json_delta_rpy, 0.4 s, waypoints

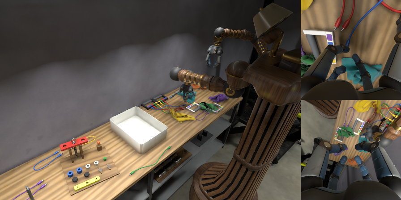R 536 -126 486, 0 0 -100, 98 -20 0, 44, tips 0 -32 178, 31 0 179, 0 31 178, -32 0 179. L 698 -31 68, 0 0 -100, 54 84 0, 163, tips 0 148 155, 19 0 179, 0 -34 132, -20 0 179. Base. Camera -479 1331 1170, 66 -52 -54, -59 -81 5

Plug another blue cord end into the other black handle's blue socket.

{"right": {"position": {"x": 0.1, "y": -0.2, "z": -0.1}, "rotation": {"roll": -0.1, "pitch": 0.0, "yaw": 0.0}, "thumb": {"thumb_x": 0.0, "thumb_y": -0.1, "thumb_z": 0.0}, "index": {"index_x": -0.2, "index_y": 0.0, "index_z": 0.2}, "middle": {"middle_x": 0.0, "middle_y": 0.1, "middle_z": 0.0}, "ring": {"ring_x": -0.1, "ring_y": 0.0, "ring_z": 0.0}}, "left": {"position": {"x": -1.6, "y": 2.1, "z": -3.5}, "rotation": {"roll": 0.0, "pitch": 0.1, "yaw": 3.4}, "thumb": {"thumb_x": 0.0, "thumb_y": 0.2, "thumb_z": -0.2}, "index": {"index_x": 0.2, "index_y": -0.1, "index_z": 0.1}, "middle": {"middle_x": 0.0, "middle_y": -0.1, "middle_z": -0.1}, "ring": {"ring_x": 0.5, "ring_y": -0.2, "ring_z": 0.1}}}
